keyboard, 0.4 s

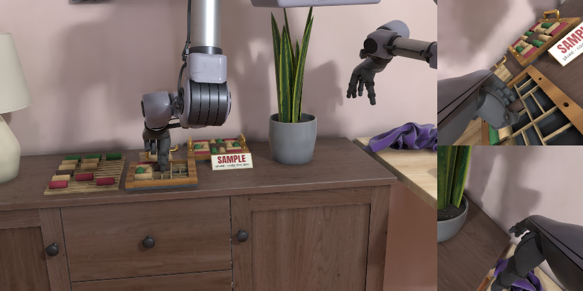R 434 313 1485, -1 100 0, -28 0 96, 96, tips 15 -12 123, 26 105 124, 5 106 125, -16 106 122, -40 102 103. L -177 463 1341, -6 100 0, 9 0 -100, 21, tips 15 -27 124, 22 -62 126, 5 -62 125, -12 -42 56, -28 -39 51. Base. Camera 499, -1 29 96, 100 3 0

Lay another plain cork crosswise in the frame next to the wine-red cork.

L> a2 r7 w1 l2 z18 thumb 0 7 0 index 1 -11 -1 middle 0 -10 0 ring 0 0 6 little 0 0 5
